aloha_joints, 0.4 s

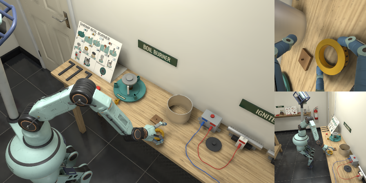R joints 50 41 99 103 39 47, 501 -419 37, 77 -7 -64, -64 5 -77, 92, tips 0 -62 147, 44 23 147, -45 25 147. Torso joints 254. Base. Camera -105 -920 1330, 42 49 -76, 76 -66 0
[0.866, 0.724, 1.724, 1.797, 0.673, 0.824, 0.65, 0.000, -0.062, 0.147, 0.044, 0.023, 0.147, -0.045, 0.025, 0.147, 0.254, 0.000, 0.000, 0.000]

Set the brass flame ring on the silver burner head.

[0.861, 0.663, 1.748, 1.751, 0.664, 0.883, 0.54, 0.000, -0.062, 0.146, 0.016, 0.016, 0.141, -0.016, 0.018, 0.142, 0.254, 0.000, 0.000, 0.000]
